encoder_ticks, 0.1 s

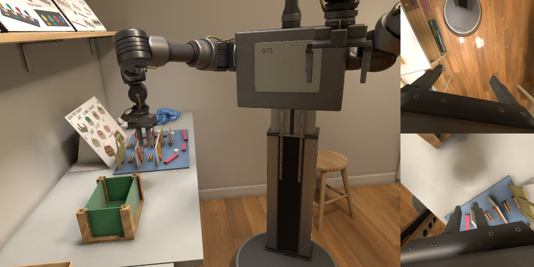R joints 102 17 107 131 68 -5 -61, 250 -536 156, 1 0 -100, 9 -100 0, 28. L joints 141 26 -99 129 -69 44 -162, 356 150 439, 0 0 -100, 0 100 0, 110. Torso joints 766. Base. Camera 1134 149 576, -84 -41 -34, -41 91 -8
3204,2244,3263,3543,2817,1991,1350,28,3647,2343,927,3520,1259,2543,208,110,766,0,0,2048

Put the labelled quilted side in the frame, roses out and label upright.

3207,2347,3232,3571,2826,1985,1093,28,3648,2343,927,3520,1259,2544,209,110,766,0,0,2048
